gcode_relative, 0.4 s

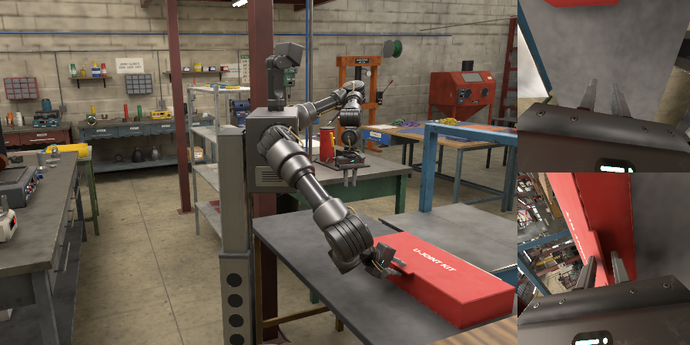R 486 -190 91, 78 39 -49, -43 -22 -87, 27. L 355 217 282, 1 0 -100, -98 -21 -1, 24. Base. Camera 148 -1516 773, -11 96 -25, 99 10 -3

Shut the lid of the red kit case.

T1 G91 G1 X0.2 Y-0.3 Z-3.2 A0.0 B0.0 C0.0 S26.2
